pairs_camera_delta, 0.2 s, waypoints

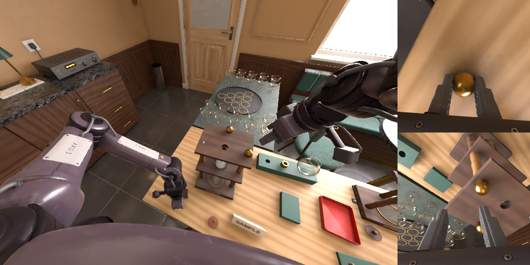R 211 17 389, -13 38 91, -92 31 -26, 40. L -93 342 669, 0 66 75, -7 -75 66, 26. Base. Head 11 49. Camera 745, 0 -65 -76

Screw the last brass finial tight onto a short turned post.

R: position x=+0 y=+0 z=+0 | L: position x=-1 y=-9 z=-10 grip=-26 | base forward=+0 left=+0 turn_left=+0.0
